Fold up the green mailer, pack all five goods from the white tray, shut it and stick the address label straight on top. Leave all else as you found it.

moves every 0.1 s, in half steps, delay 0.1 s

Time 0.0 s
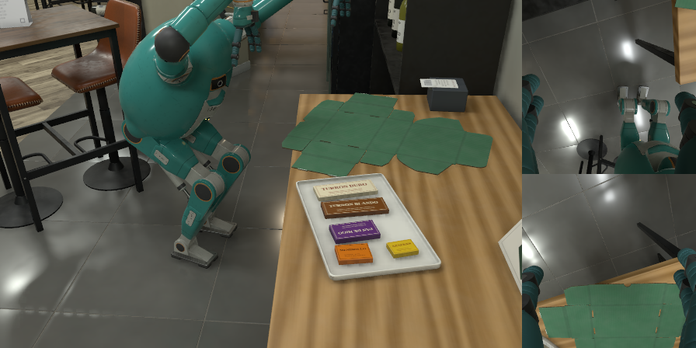C530 R485624643500600501542499591126t500425646i512574647m488574647e438601597 L570621734500600501457500410126t500575645i512426647m488426647e541597793

hold
B500499500
B500497502
B500493504
B500489505
B500486506
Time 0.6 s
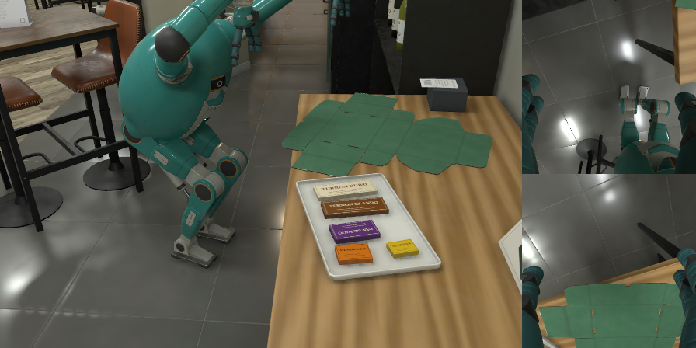C530 R485624642500600500541499591126t500425646i512574647m488574647e439601596 L569621734500600500458500409126t500575645i512426647m488426647e540597793

B499482508
B499479510
B500477512
B500474513
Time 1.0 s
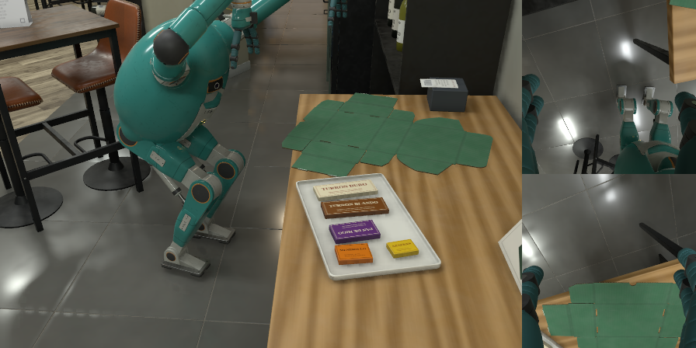C530 R484624637500600500539499592126t500425646i512574647m488574647e438601589 L566621731500600500460500408126t500575645i512426647m488426647e536597789

B500471514
B500469514
B499467515
B499465517
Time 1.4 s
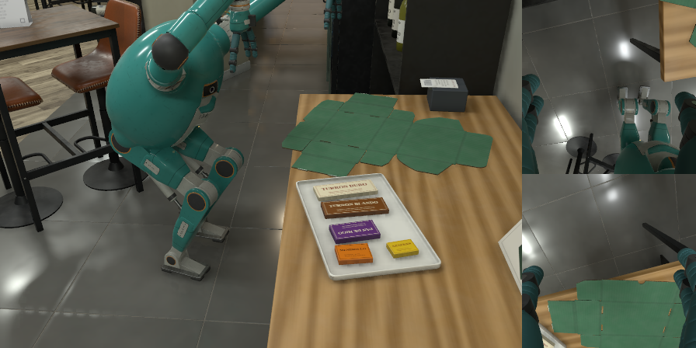C530 R483624628500600501535499594126t500425646i512574647m488574647e439601579 L561621725500600500464500407126t500575645i512426647m488426647e528597782

B500463518
B500462518
B500462518
B500461519
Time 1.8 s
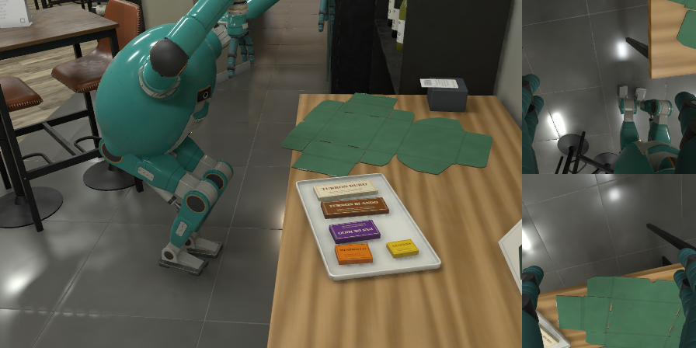C530 R482624617500600501530499595126t500425646i512574647m488574647e441601566 L554621718500600500469500405126t500575645i512426647m488426647e519597773

B500461519
B499461519
B499462518
B500462518
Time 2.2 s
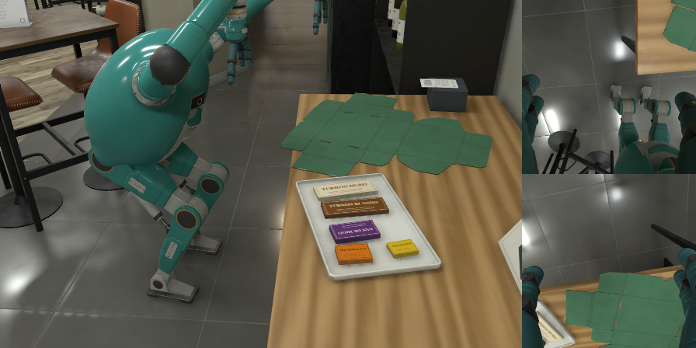C530 R481624605500600501525499597126t500425646i512574647m488574647e443601552 L548621710500600501474500403126t500575645i512426647m488426647e509597763

B500463518
B500464517
B500467516
B499469515
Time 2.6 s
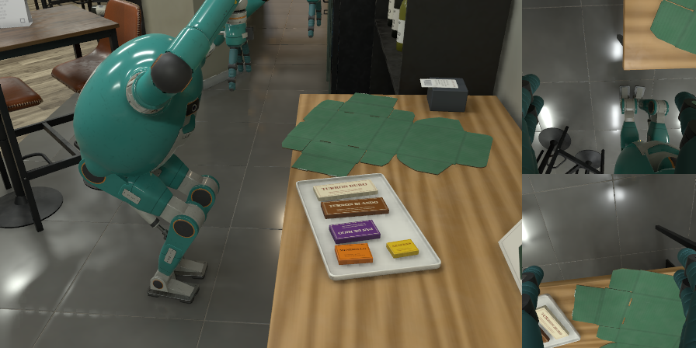C530 R481624594500600501519499598126t500425646i512574647m488574647e446601538 L542621702499600501479500402126t500575645i512426647m488426647e501597753

B499470514
B500472513
B500476512
B500479510
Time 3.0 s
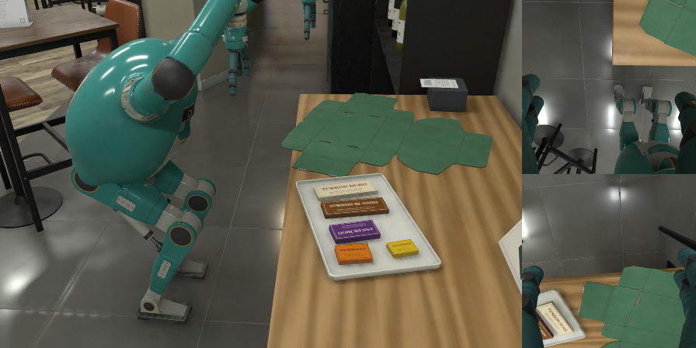C530 R481624585500600501515499599126t500425646i512574647m488574647e449601528 L537621696500600500483500401126t500575645i512426647m488426647e494597745

B500482509
B499485507
B499488506
B500492504
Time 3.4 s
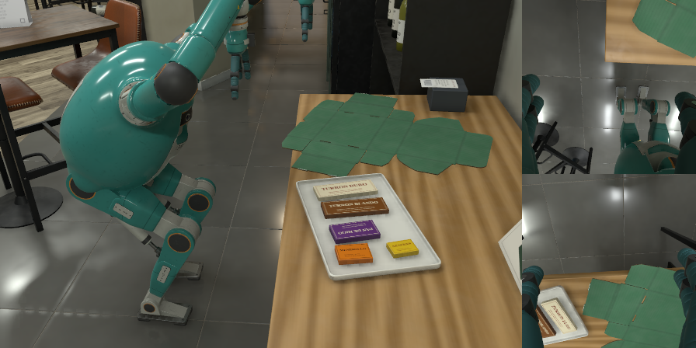C530 R482624579500600501512499599126t500425646i512574647m488574647e451601521 L535621691499600501486500401126t500575645i512426647m488426647e490597740

B500495502
hold
hold
hold
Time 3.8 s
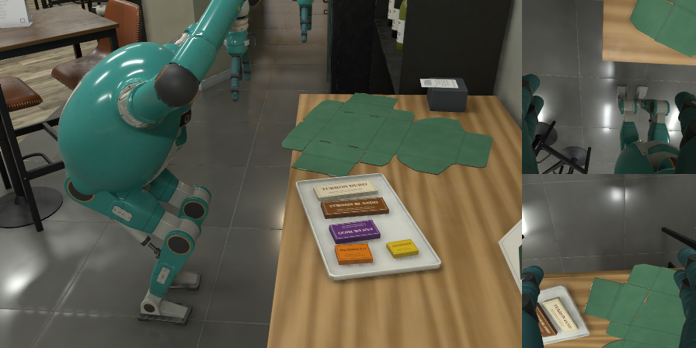C530 R482624577500600501512499599126t500425646i512574647m488574647e451601519 L534621690499600501487500401126t500575645i512426647m488426647e489597738

hold
hold
hold
R500496500 L500496500
R499484501e504492501 L499484501e496484499
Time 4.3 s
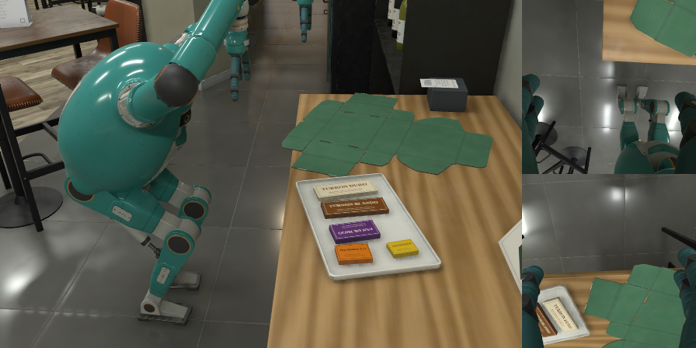C530 R482624577500600501512499599126t500425646i512574647m488574647e451601519 L534621690499600500487500401126t500575645i512426647m488426647e489597738

R497468500e501476501 L497466500e493466498
R497454500e494458503 L496452499e493454496
R497448500e490448504 L499448499e493454493
R500448500e489448505 L501450501e494454491
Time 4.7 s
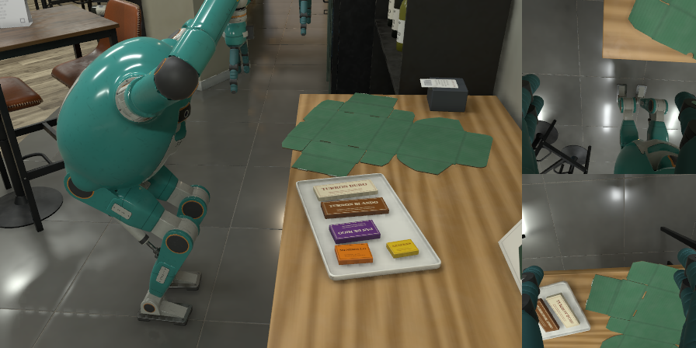C530 R481617577500600501512499599126t500425646i512574647m488574647e451596520 L534614690500600500487500401126t500575645i512426647m488426647e488590737

R503456500e493454504 L503456500e494458494
R503462500e497462503 L501462499e496460496
R503472500e499470499 L501472499e496464501
Re500482497 L503488500e497478503
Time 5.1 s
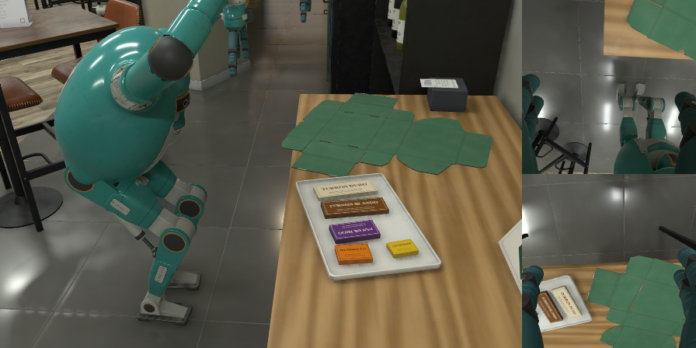C530 R482607577500600501512499599126t500425646i512574647m488574647e450585521 L534604690499600500487500401126t500575645i512426647m488426647e487581735

hold
hold
hold
hold
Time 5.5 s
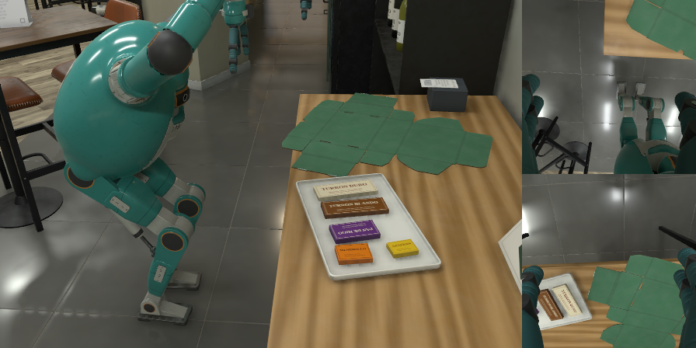C530 R482606577500600501512499599126t500425646i512574647m488574647e450583520 L534603690499600501487500401126t500575645i512426647m488426647e487578736

hold
L501502499
L502506493497502500500
L502510484494506503500
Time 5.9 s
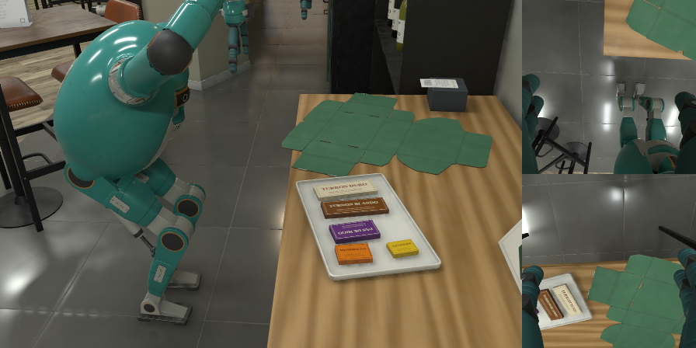C530 R482605577500600501512499599126t500425646i512574647m488574647e450583521 L535603690499600500487500401126t500575645i512426647m488426647e487578736

L505516476489510505500
L506522466484512507500
L508526459480514505500e509510497
L508530451477516505500e507510496
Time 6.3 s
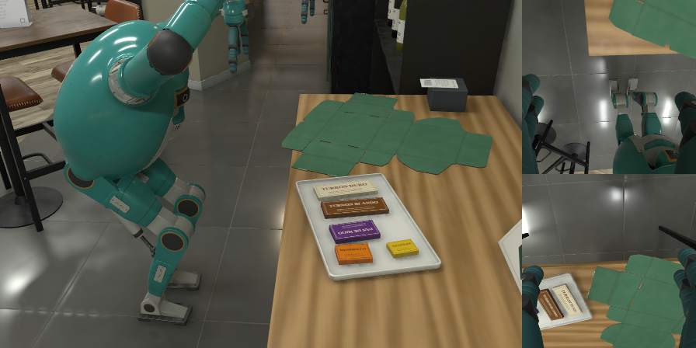C530 R482605577500600501512499599126t500425646i512574647m488574647e450583521 L535607684495599491479490403126t500575645i512426647m488426647e489580735

L505534442472518508500e511514495
L507536435467518509500e517524495
L508536428463518508500e518524493
L508536422459516509500e518530493
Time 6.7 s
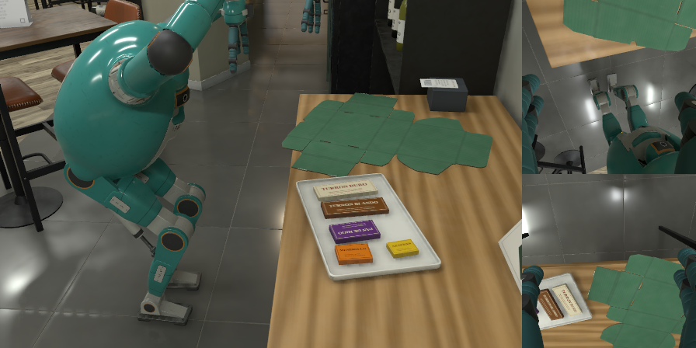C530 R482605577500600501512499599126t500425646i512574647m488574647e450583521 L536614670487595471468468411126t500575645i512426647m488426647e491583734

L508534420453514509500e520534495
L514532417450510509500e520538495
L518528415449504508500e520540495
L525526417446498508500e520544495
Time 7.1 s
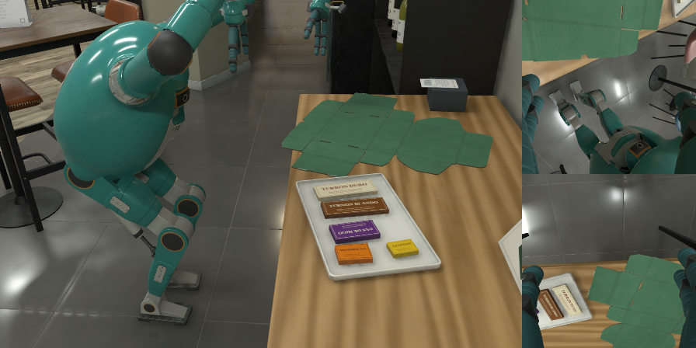C530 R482605578500600501512499599126t500425646i512574647m488574647e450583521 L538621652476578443464438430126t500575645i512426647m488426647e496590732

L534524420443492508500e518548496
L546524427443484505500e520556497
L556522434446476505500e517558497
L560514439449468508500e514556497
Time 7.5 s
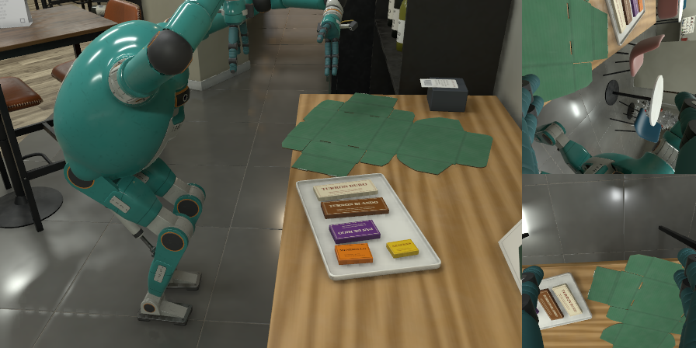C530 R482605577500600501512499599126t500425646i512574647m488574647e450583521 L547625634479548415472414458126t500575645i512426647m488426647e500601730

L559500440453462512500e513550496
L555482441456460515500
L553478451459458518500
L557482464461456523500
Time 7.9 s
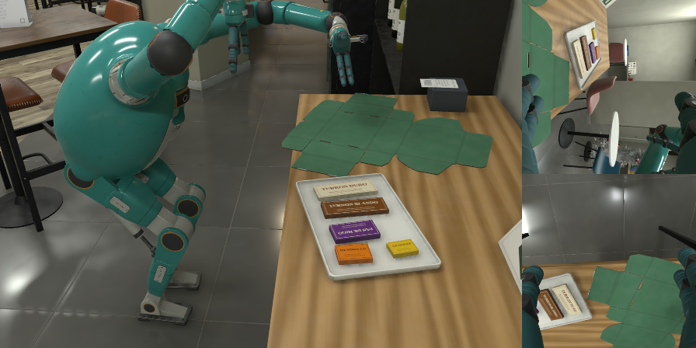C530 R482605577500600501512499599126t500425646i512574647m488574647e450583521 L560624621502516401489402484126t500575645i512426647m488426647e503612728

L561492480466454528500
L565506493470452532500
L565522507471450536500
L561538517475450541500
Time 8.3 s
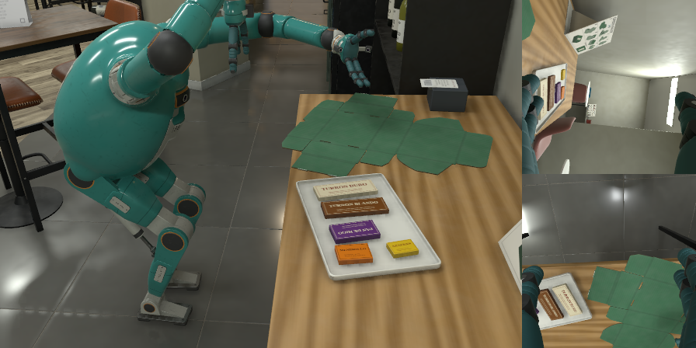C530 R482605577500600501512499599126t500425646i512574647m488574647e450583521 L574623617534496406512401508126t500575645i512426647m488426647e504623727

L556554526482452545500
L550556529482454551500e496546493
L545544526478456558500e499540484
L536530520475460566500e505524476
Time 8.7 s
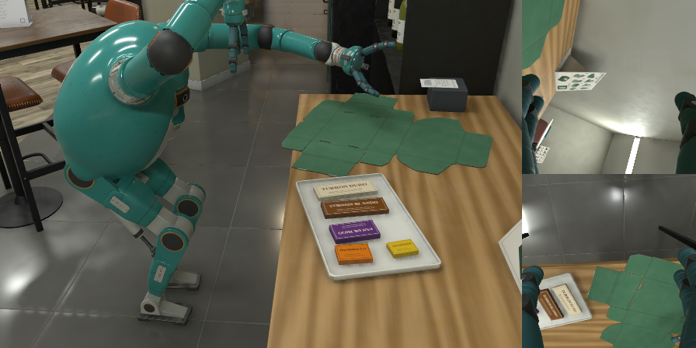C530 R482605578500600501512499599126t500425646i512574647m488574647e450583521 L587633623565502424539414531126t500575645i512426647m488426647e504634727

L525522512473462570500e508512470
L510528504475466572500e509506466
L497542503480470575500e512496463
L487554501489474578500e512486463
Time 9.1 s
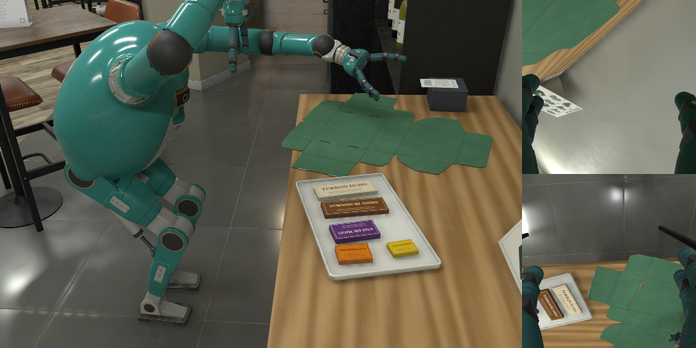C530 R482605577500600501512499599126t500425646i512574647m488574647e450583521 L591640626575528440564450558126t500575645i512426647m488426647e505638721

L476558495496480576500e512476463
L461554491500486572500
L446544488503492567500
L435532485505496565500
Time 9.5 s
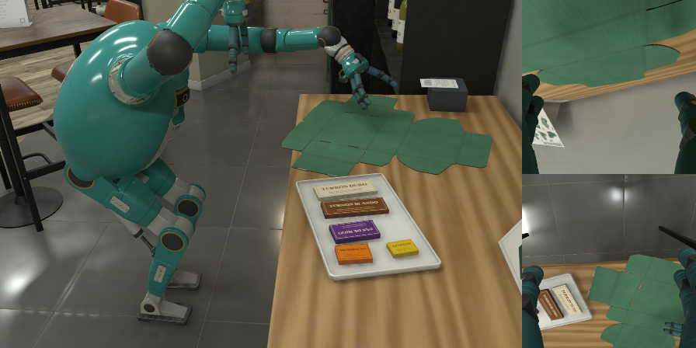C530 R482605577500600501512499599126t500425646i512574647m488574647e450583521 L584653625557564448572491569126t500575645i512426647m488426647e507634713

L427522485505500562500e508470468
L421510485505504559500e506468472
L420500486506506555500e505472470
L421492490508506551500e503474472
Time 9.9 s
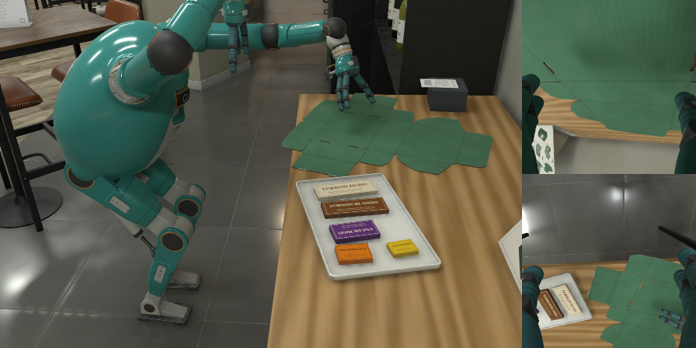C530 R482605577500600501512499599126t500425646i512574647m488574647e450583521 L568657622523584451570521568126t500575645i512426647m488426647e509629707

L440480510511504543500e502464482
L489476547519494523500e500452494
L541476577525482500500e498446507
L564478589527478488500e496448515
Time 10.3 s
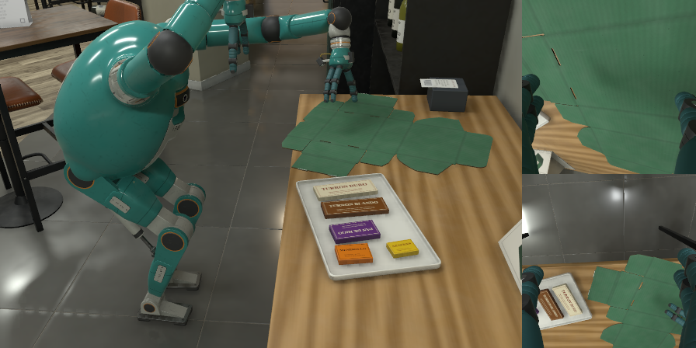C530 R482605577500600501512499599126t500425646i512574647m488574647e450583521 L560654628503592461562529573126t500575645i512426647m488426647e509621703

L562478587524480485500e496456515
L555476580521480485500e496466513
Re496494499 L546474570517482486500e496468513
L536478560514486489500e496472513
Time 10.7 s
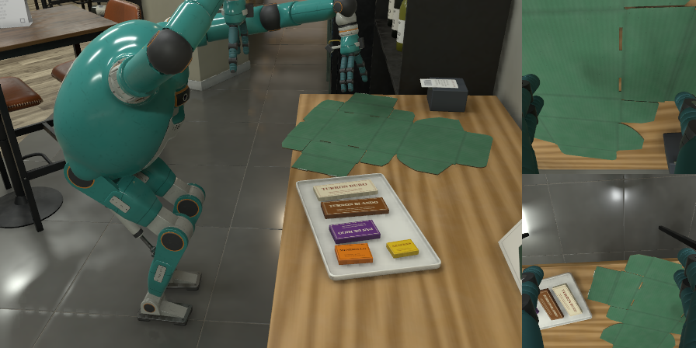C530 R482605577500600501512499599126t500425646i512574647m488574647e450583520 L573649646517596478552510585126t500575645i512426647m488426647e509612706

L526482550511488492500e497482511
L519484537509492494500e496486507
L512490524504494496500e500488503
L505494511
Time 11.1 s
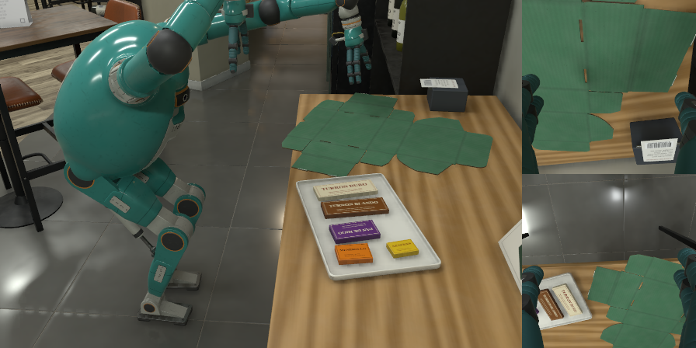C530 R482605578500600501512499599126t500425646i512574647m488574647e449583520 L578645656524596487546501589126t500575645i512426647m488426647e508607708

L501500504
hold
hold
R528520500500504497500t500505500i500495500m500495500 Lt500495500i500505500m500505500
R558540502497510494500t500509500i500491500m500491500 Lt500491500i500509500m500509500
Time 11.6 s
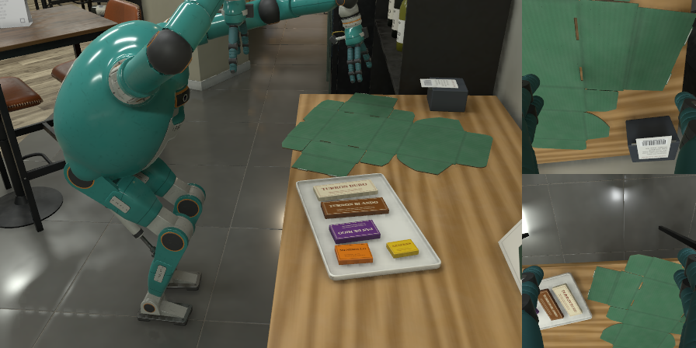C530 R482605577500600501512499599126t500425646i512574647m488574647e449583521 L579645657525596487545501589126t500575645i512426647m488426647e507606709

R568548504497512494500t500511500i500489500m500489500 Lt500488500i500512500m500512500
R568546504497512494500t500502501i500499501m500499501 Lt500497501i500502501m500502501
R566544502497512491500t500510502i500493502m500493502 Lt500490502i500507502m500507502
R566546505497512491500t500503499i500494499m500494499 Lt500498499i500506499m500506499
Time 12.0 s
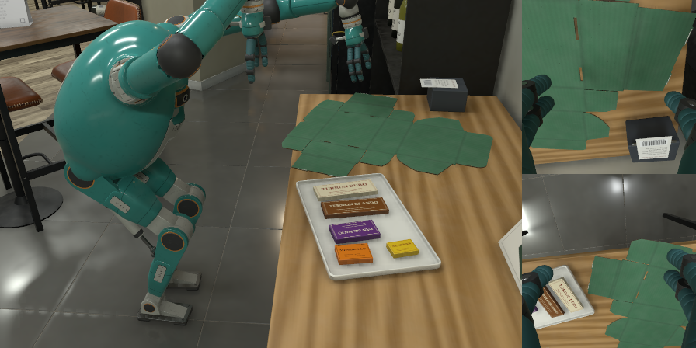C530 R495614578504600499520500598112t500435646i512564647m488564647e455586522 L579645657525596487545501589111t500565646i512436647m488436647e507606709

R566546505497512491500t500508499i500492499m500492499 Lt500493499i500509499m500509499
R568546504497510491500t500506498i500493498m500493498e527510516 Lt500494498i500507498m500507498
R566546502497510491500t500507499i500490499m500490499 Lt500492499i500510499m500510499
R565544504497512491500t500506500i500489500m500489500 Lt500493500i500511500m500511500
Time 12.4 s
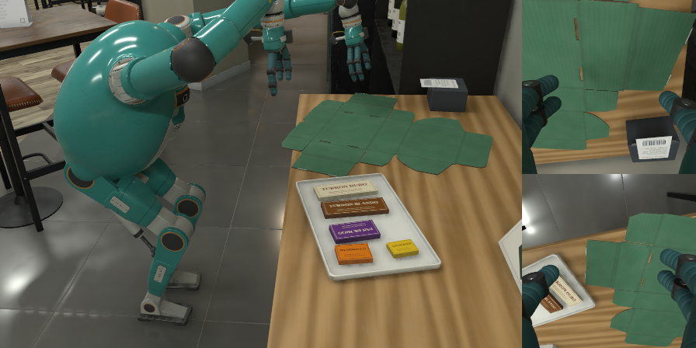C530 R510624579509600497528501596096t500443646i512556647m488556647e461589525 L579645657525596487545501589096t500558646i512445647m488445647e507606709

R566546505499512493500t500507500i500488500m500488500 Lt500493500i500513500m500513500
R568546504499512493500t500507500i500488500m500488500 Lt500493500i500513500m500513500
R566546502497512491500t500507500i500488500m500488500 Lt500493500i500512500m500512500
R565544504497510491500t500507500i500488500m500488500 Lt500492500i500512500m500512500
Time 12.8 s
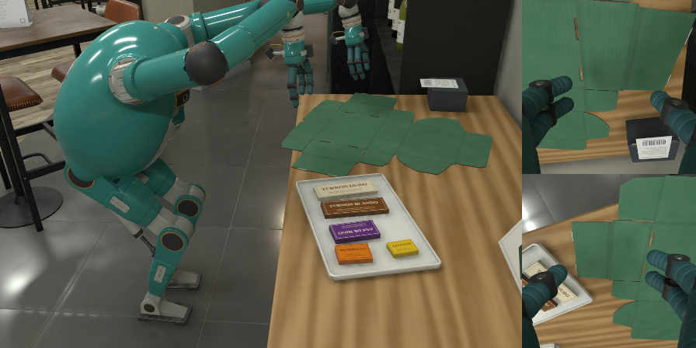C530 R525634580513599494536500593074t500451646i512542647m488542647e468593530 L579645657525596487545500589073t500549646i512459646m488459646e507606709

R566544505497510491500t500508500i500488500m500488500e531512529 Lt500492500i500512500m500512500
R562542504496510493500t500509500i500488500m500488500 Lt500491500i500512500m500512500
R538526502497506494500t500511500i500489500m500489500 Lt500488500i500505500m500505500
R513510502t500512500i500495500m500495500 Lt500488500i500505500m500505500
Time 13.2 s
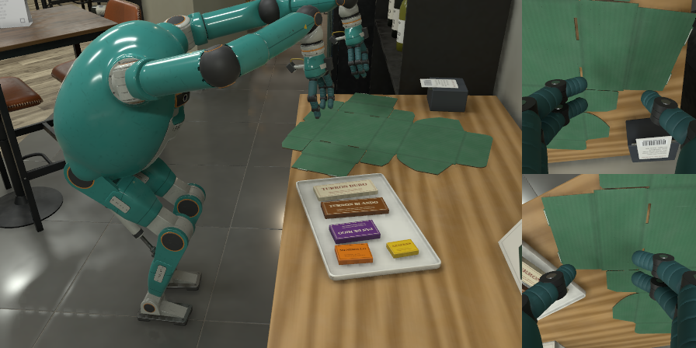C530 R539644581518598491544501590051t500460646i512528647m488528647e475597536 L579645657525596487545500589050t500539646i512473647m488473647e507606709

Rt500512500i500496500m500496500 Lt500488500i500504500m500504500
Rt500504499i500497499m500497499 Lt500498499i500503499m500503499
Rt500508498i500492498m500492498 Lt500491497i500510498m500510498
Rt500504500i500499500m500499500 Lt500498500i500501500m500501500
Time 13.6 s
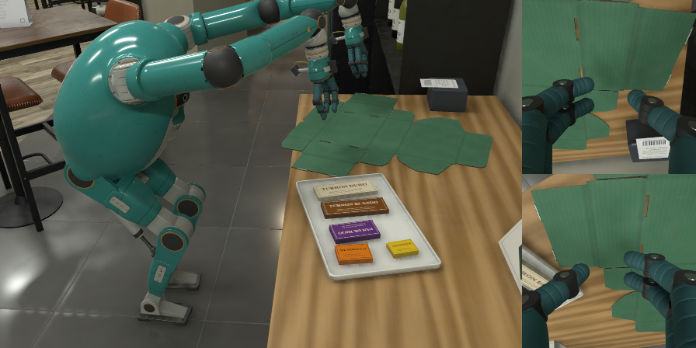C530 R541645581519598490544500590032t500473646i512522647m488522647e476597536 L579645657525596487545501589032t500527645i512478646m488478646e507606709

Lt500491498i500505499m500505499
R510508487497500491500t500503501i500500501m500500501 L517508500497500491500t500498501i500500501m500500501
R535532455484502469500t500504500 L558532500488500473500t500497501
R556554429474502450500t500505500i500495500m500495500 L593554499479500456500t500499502i500502501m500502501
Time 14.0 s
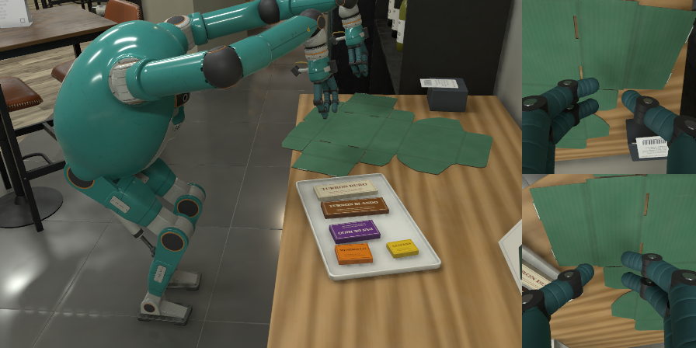C530 R542645580521597490544500590025t500477645i512520646m488520646e475598536 L580646657527595486545500589021t500520644i512483646m488483646e507607710

R565560420470500443500t500505500 L608562499475502449500t500497501
R566562422470500443500t500505500i500495500m500495500 L605562499474502447500t500496500i500504500m500504500
R563568427473500446500t500505500i500496500m500496500 L599566499475500452500t500495500i500504500m500504500
R552570441478498457500t500503499i500498499m500498499 L582570496481500460500t500498500i500501500m500501500
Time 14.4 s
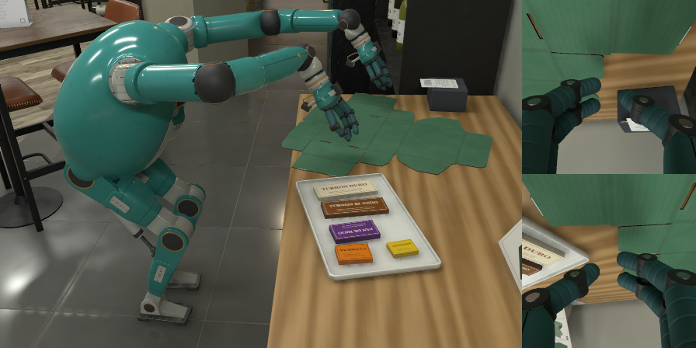C530 R555657564555578471546501589015t500483645i512515646m488515646e471605528 L602657656556578472545500589017t500518646i512485646m488485646e508620715

R532570467489498477500t500508497i500494498m500494498 L551572492489502477500t500493497i500505498m500505498e500550477
R516562488t500501500i500499500m500499500 L523564495t500499500i500501500m500501500
R507546499t500504499i500497499m500497499e510520507 L509546497t500494498i500504499m500504499
R500530500t500506497i500495498m500495498e506508506 L501532499t500492497i500506498m500506498
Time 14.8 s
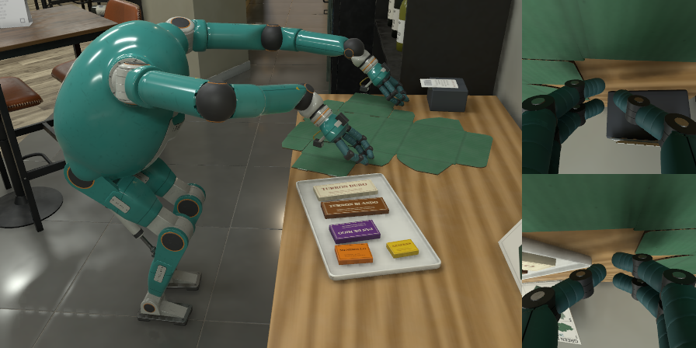C530 R563671556569563465545500589004t500489644i512510645m488510645e472615526 L614671655569563465546500589007t500513644i512489646m488489646e508631711

R499520499t500499501i500502501m500501501 L500528503t500490496i500506498m500508497
R499520499t500500501i500500501m500500501 Lt500494498i500505499m500505498
Rt500502500i500498500m500498500 L501526507503498503500t500507503i500495503m500495502
Rt500497502i500504503m500502501 Lt500509504i500494504m500494503
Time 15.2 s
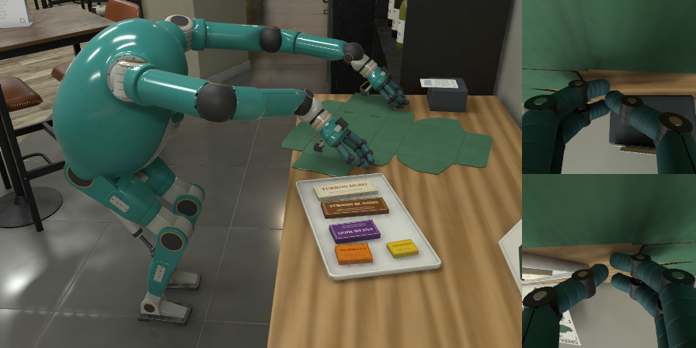C530 R564673556570562465545499589002t500490644i512509644m488510646e472615527 L614672654570561463546501589000t500504641i512493643m488494644e508632709

Li500493505
Ri500505503 Li500493504
R496518501t500498500i500506503 L491522506i500493504
R491512511i500506504 L466512505i500493504
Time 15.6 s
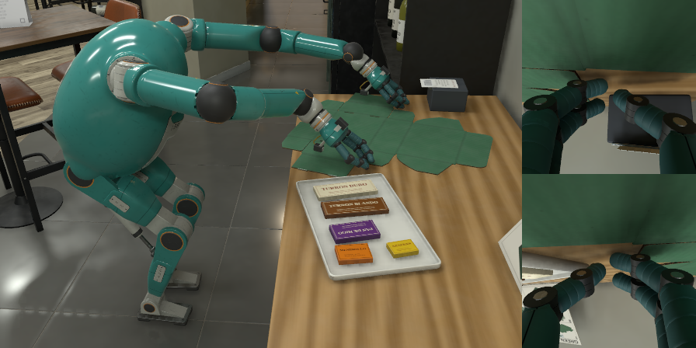C530 R564673556570562465545499589005t500488646i512509645m488511646e472615527 L614672655570561464546501589006t500513645i512491645m488489647e508632710

R486508520i500507504 L440506508503498503500i500493504
R478506524 L428506517503494503500i500492504
R473504518500498503500i500508503 L426508524501492501500
R472506511 L427510529501490501500
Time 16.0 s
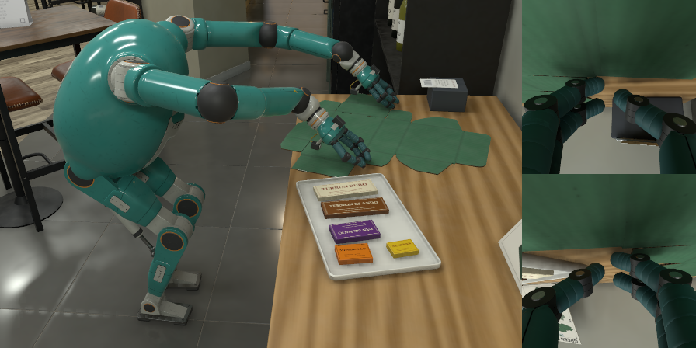C530 R561673559570562465545499589006t500487645i512510647m488511647e472615527 L604672657571562466544500590009t500513645i512487648m488489647e505631723

R470506509499496501500i500506502 L426510530500488503500i500496501
R469508511500494503500 L427510531500486503500i500497500
R469508511500490503500 L427510531503484503500i500498499
R469508514500486503500i500503500 L427510531503484503500i500499499
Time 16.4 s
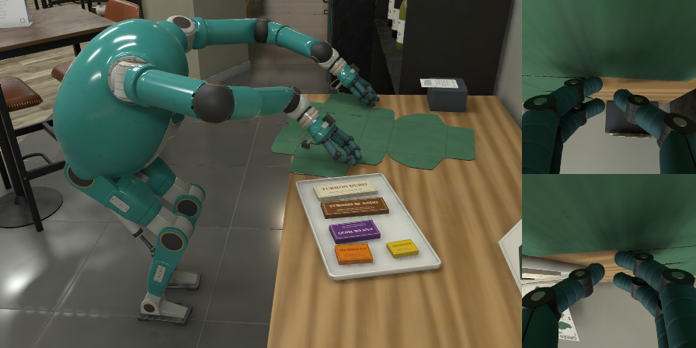C530 R555672561571562467543500590008t500487645i512514648m488511647e470614525 L588672663573562472536500593010t500513645i512485649m488489647e499631737

R470508515500482503500i500502500 L427510531501482501500i500500499
R474508519500478503500i500500499 L429508533501482501500i500501500e475494538
R478508521500474503500 L429508533500482503500i500502500e478492532
R485508525500468503500i500499500 L427508531500480503500e480494528
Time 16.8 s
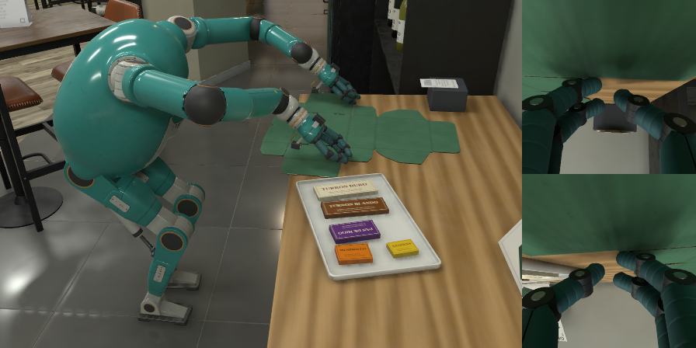C530 R549672564575562476531500595008t500487645i512515647m488511647e465613520 L573672670576562481524500597010t500513645i512485647m488489647e494630746

R494498520500472503500 L440498527501482501500i500502499
R504472504500484503500 L476472521i500502499
R500450506501494507500 L505452514494492506500t500504500i500497499m500495500
R471446533507498521500i500499500e496456504 L513450510474480514500i500497500
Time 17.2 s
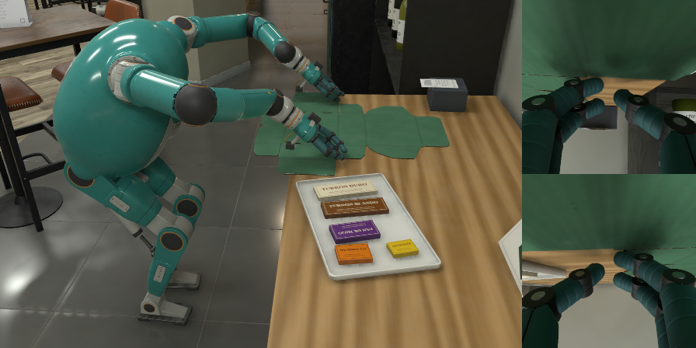C530 R548670568577563490513500599008t500487645i512513647m488511647e460611517 L562670675577563489513500599009t500513645i512487647m488489647e490628751

R442452561511498531500i500499499e505452514 L508462509457468522500t500506500i500494500m500493500
R432454571512498536500e511454520 L507466510452464525500t500506500i500494500m500494500
R431456572512498538500 L508466511452464525500t500506500i500494500m500494500
R430458574514496540500 L508468511450464526500t500506500i500493500m500493500
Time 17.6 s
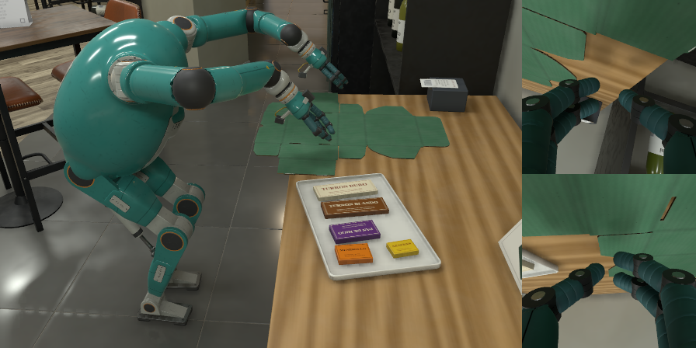C530 R538660578564577495512496599007t500487645i512512647m488511647e461602520 L564661677570570487492527596020t500519645i512482646m488482647e490624751

R430456574514496540500 L507468510449464525500t500506500i500494500m500494500
R431456575512498538500 L507466510450464523500t500507500i500493500m500493500
R432458574512498538500 L507468510452464525500i500494500m500494500
R431458572514498540500e525470537 L505468511452464525500t500507500i500492500m500492500e494490511
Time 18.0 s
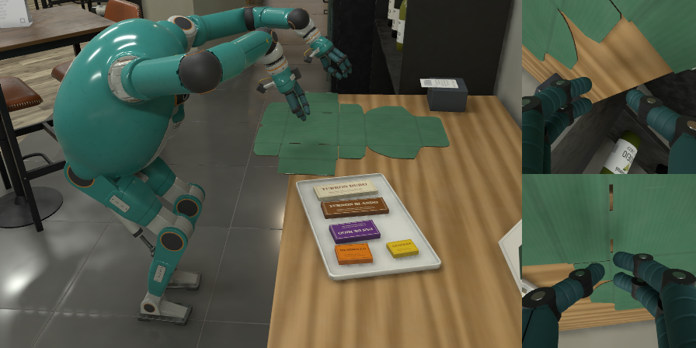C530 R522651594541591504512490599007t500487645i512512646m488511647e465595525 L566654679562575477460554574035t500527645i512475646m488475647e489623753

R441464560511498534500 L507474510459470521500
R468480533 L503484506477484511500t500504500
R491494511503500506500
hold
